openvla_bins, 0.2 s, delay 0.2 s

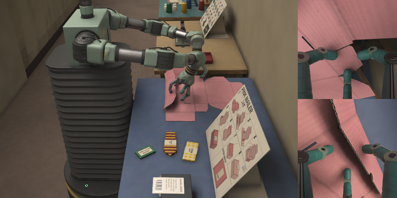R 166 -27 1796, -36 77 53, -42 -64 65, 67, tips 0 -41 144, 36 21 144, -36 21 144. L 294 -136 1994, 2 93 37, 6 -37 93, 45, tips 0 30 133, 26 -15 133, -26 -15 133. Base. Camera 980, -4 -84 -54

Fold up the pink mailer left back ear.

128 128 128 128 128 128 95 128 128 128 128 127 129 128 128 128 128 127 127 125 128 128 80 128 128 128 128 128 128 128 128 128 128 128 128
